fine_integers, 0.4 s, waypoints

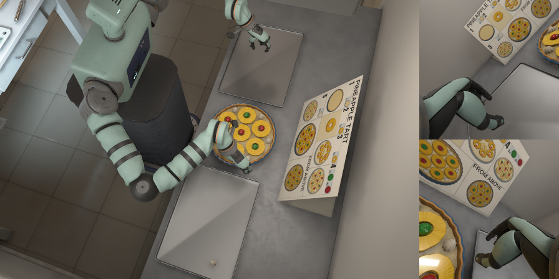R 570 -224 75, 1 0 -100, 88 -47 0, 19, tips 13 18 104, 13 62 105, 5 36 62. L 504 242 135, -1 0 -100, -100 0 1, 24, tips 13 -14 105, 13 -65 106, 5 -37 62. Base. Camera 694 -605 1293, -20 34 -92, 94 32 -9
57047,-22421,7540,26944,16097,75,1863,1257,1772,10438,1306,6161,10527,515,3628,6207,50361,24228,13473,22118,-22228,-21,2371,1276,-1428,10472,1303,-6452,10553,499,-3667,6216,0,0,0

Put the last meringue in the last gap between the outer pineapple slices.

56789,-36759,7061,26802,16378,82,1880,1266,1747,10439,1301,6078,10528,514,3635,6225,50356,24200,13485,22129,-22232,-35,2377,1329,-1415,10470,1303,-6518,10550,517,-3634,6176,-17,-2,-1
